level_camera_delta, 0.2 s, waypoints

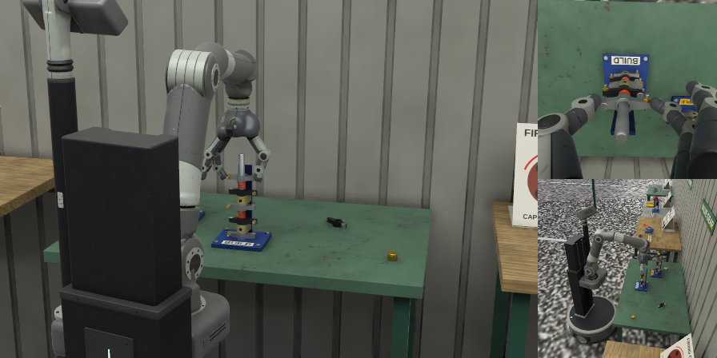R -76 557 2039, 0 100 0, -97 0 26, 74, tips 0 -52 176, 30 94 176, 0 45 178, -30 106 172. Base. Camera 757, 0 27 96, 100 -1 0

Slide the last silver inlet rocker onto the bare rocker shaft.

R499500499500500500511t500493500i500505498m500508500r500502499 B500500500
